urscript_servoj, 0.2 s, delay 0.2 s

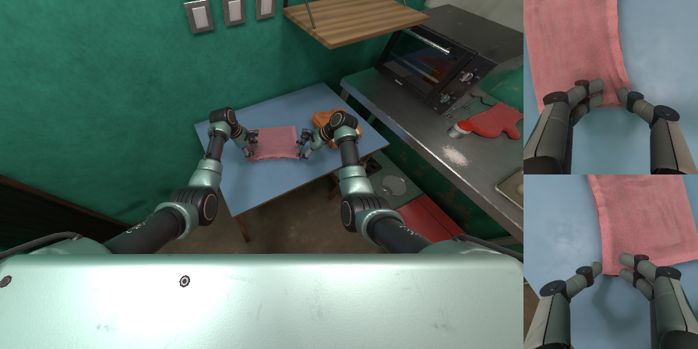R joints 31 5 66 33 -87 3, 619 -171 65, 17 47 -87, 99 -10 14, 22, tips 0 -20 145, 12 19 146, -12 19 146. L joints 35 -12 59 13 -84 -2, 626 38 65, 14 -40 -90, -98 10 -20, 18, tips 0 18 145, 12 -17 147, -12 -17 147. Torso joints 771. Base. Head 0 60. Camera 121 -1 715, 50 0 -87, 0 -100 0
servoj([0.5405, 0.0908, 1.1507, 0.5740, -1.5253, 0.0459]) # right
rq_move(211) # right
set_thumb([0.000, -0.020, 0.145]) # right
set_index([0.012, 0.019, 0.146]) # right
set_middle([-0.012, 0.019, 0.146]) # right
servoj([0.6128, -0.2080, 1.0354, 0.2283, -1.4630, -0.0366]) # left
rq_move(219) # left
set_thumb([0.000, 0.018, 0.145]) # left
set_index([0.012, -0.017, 0.147]) # left
set_middle([-0.012, -0.017, 0.147]) # left
set_torso([0.771])
set_base([0.000, 0.000, 0.0000])
set_head([-0.0014, 1.0484])

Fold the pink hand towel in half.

servoj([0.6832, 0.0834, 0.8853, 0.5968, -1.4260, -0.0853]) # right
set_middle([-0.012, 0.020, 0.146]) # right
servoj([0.7051, -0.2026, 0.8499, 0.2562, -1.3932, 0.0184]) # left
set_thumb([0.000, 0.018, 0.146]) # left
set_base([0.000, 0.000, 0.0001])
set_head([-0.0026, 1.0488])
